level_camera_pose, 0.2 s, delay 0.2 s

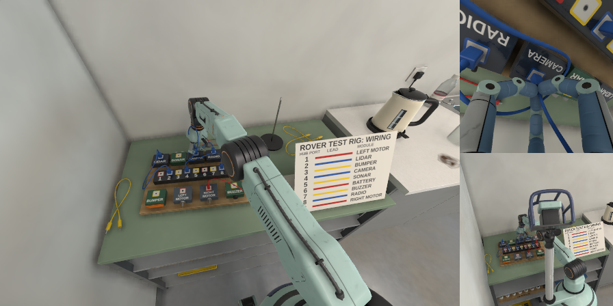R -170 630 613, -19 98 1, -97 -19 -15, 2, tips 0 -7 131, 10 6 132, -8 5 132. Base. Camera 1554, 0 73 68, 100 0 0
R458657403481598501403481485002t500500500i500500500m500500500 B500500500

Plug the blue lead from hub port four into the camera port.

R457657403481598500403481485024t500485502i508506501m489507500
